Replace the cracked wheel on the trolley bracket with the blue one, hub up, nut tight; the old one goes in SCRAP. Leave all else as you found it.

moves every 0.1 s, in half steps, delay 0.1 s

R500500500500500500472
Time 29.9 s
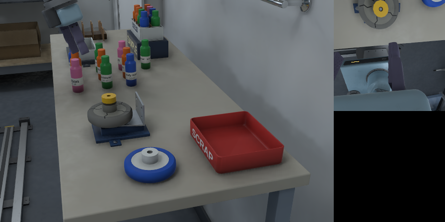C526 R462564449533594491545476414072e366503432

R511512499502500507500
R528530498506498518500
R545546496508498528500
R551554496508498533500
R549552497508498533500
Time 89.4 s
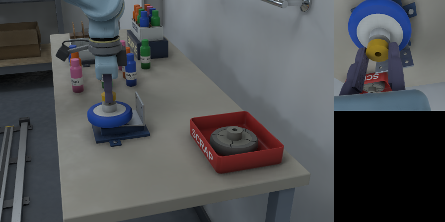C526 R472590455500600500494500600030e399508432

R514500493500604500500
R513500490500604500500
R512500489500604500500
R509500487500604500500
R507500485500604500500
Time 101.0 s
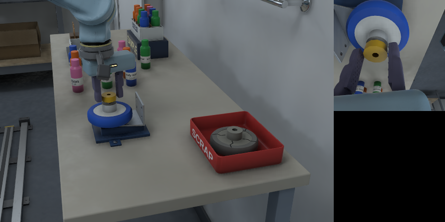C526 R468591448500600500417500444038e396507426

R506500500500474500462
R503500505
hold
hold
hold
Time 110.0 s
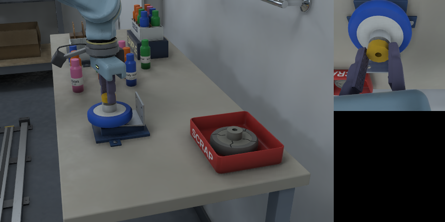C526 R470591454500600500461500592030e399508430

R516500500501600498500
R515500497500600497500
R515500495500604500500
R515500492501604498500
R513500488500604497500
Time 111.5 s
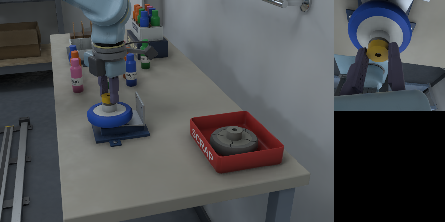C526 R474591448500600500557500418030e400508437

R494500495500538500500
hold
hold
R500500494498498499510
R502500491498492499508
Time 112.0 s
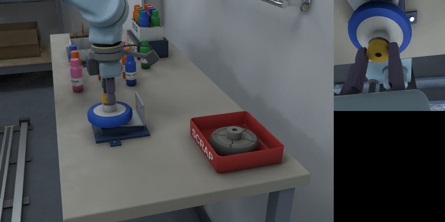C526 R473591448500600500533500406030e399508437

R507500495500456500500
R512500505500418500500
R512500510500400500500
R510500513500396500500
R508500515500396500500
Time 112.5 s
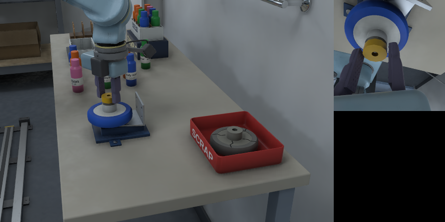C526 R476591448500600500582500442038e400508436

R505500515500394500500
R501500517500394500500e508502488
R499500517498392499500
R496500515498392499500
R490500515499392502500
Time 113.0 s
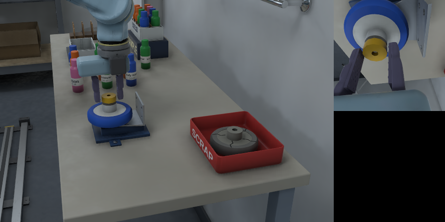C526 R476591453501600500592499538038e402509434

R487500512499392502500
R487500510500396500500
R485500508500396500500
R485500503500396500500
R483500501498396499500
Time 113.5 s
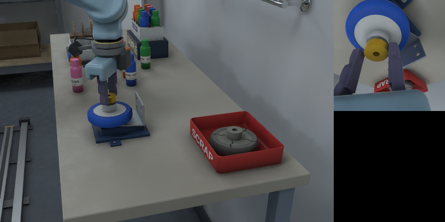C526 R473591455500600500516500599038e401508432

R484500497498400499500
R485500496500402500500
R487500491499402502500
R488500490500402500500
R492500488500402500500
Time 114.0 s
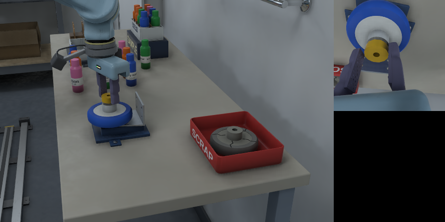C526 R469591454500600500430500571038e398507430

R493500486500404500500
R496500486500404500500
R499500486500408500500
R502500486500408500500
R503500490500430500500
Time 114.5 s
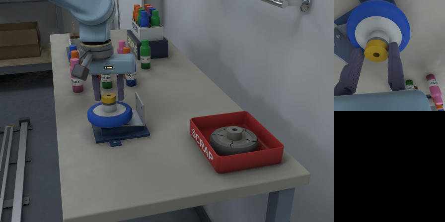C526 R468591450500600500401500488038e396507428

R505500497500470500462
hold
R503500500
hold
hold
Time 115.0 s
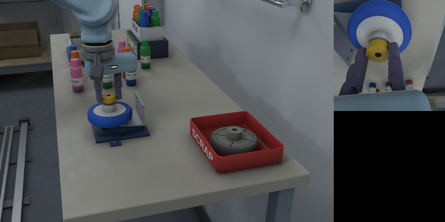C526 R468591450500600500406500467030e397507427

hold
hold
hold
R499500504500540500500
R499500510500580500500
R501500511498594499500
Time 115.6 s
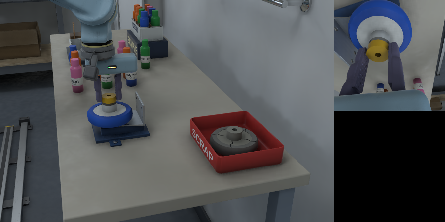C526 R468591450500600500401500487030e397507427

R502500513500594500500
R505500512501596498500
R509500511500596500500
R511500509500596500500
R512500508500598497500
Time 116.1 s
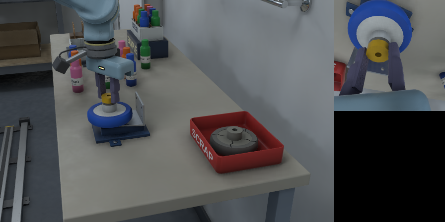C526 R469591454500600500429500570030e398507430

R513500506501600498500
R516500503500602500500
R516500500500600500500
R515500497501602498500e510502501
R515500495500604497500
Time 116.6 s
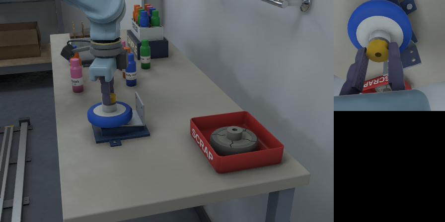C526 R472591455500600500516500599030e400508432

R515500492500604500500
R513500488500606500500
R512500486501604498500
R509500484500604500500
R506500484500604500500
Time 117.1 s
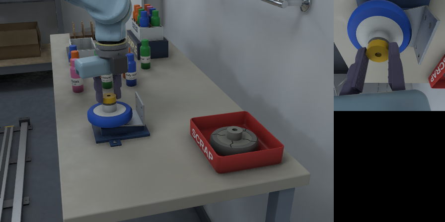C526 R475592453500600500591500540030e402509434

R503500484500600497500
R502500486500586500500
R500500487500572500500
R499500489498558499500
R498500490500548500500
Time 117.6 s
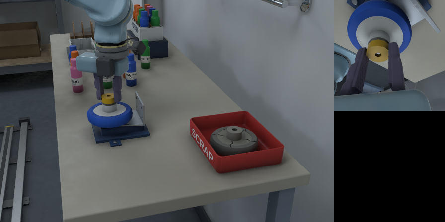C526 R475592450500600500592500461030e401509435

R499500492500542500500
R498498493498538499500
R498498493498536499500
R498500493500530500500
R500500494500518500500
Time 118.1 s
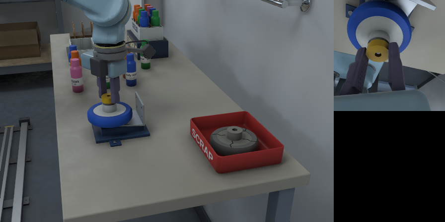C526 R475592449500600500573500431030e400508436

hold
hold
R504498495500504500540
R505496494500504500540
R505480494500502497540
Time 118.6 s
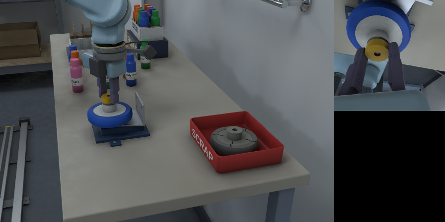C526 R475591448500600500569500428035e400508436

R501462498501502493500
R496448499504500485500
R493442499507500477500
R486448498506500471500
R483456496506500468500
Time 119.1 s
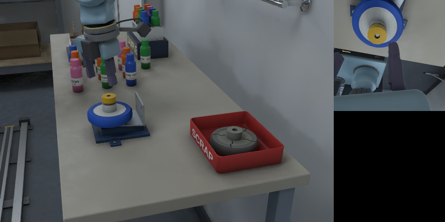C526 R474579447514599503568493427071e392506433

R483462496509500468500
R481464497509500468500
R480466496509500468500
R480466496509500468500
R483470496506500471500
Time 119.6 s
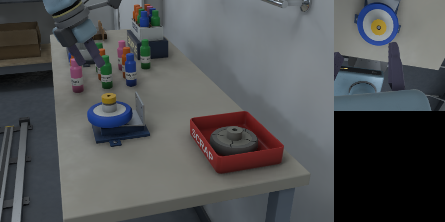C526 R469569446543590510564478426071e371503425

R487476497505500478500
R493486496502500488500
hold
hold
hold
